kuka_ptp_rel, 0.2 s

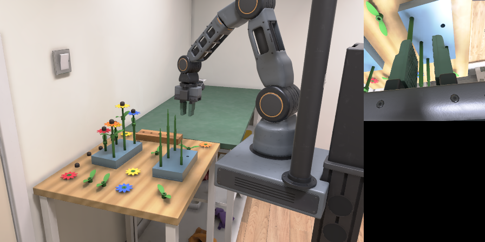R joints 9 14 121 6 46 67, 427 -42 192, -1 8 -100, -98 -17 0, 22. Torso joints 534. Base. Camera -198 960 544, 52 -80 -31, -84 -55 1

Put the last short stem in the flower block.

PTP_REL {A1 3.94, A2 6.82, A3 -8.99, A4 -0.27, A5 2.56, A6 -9.21}
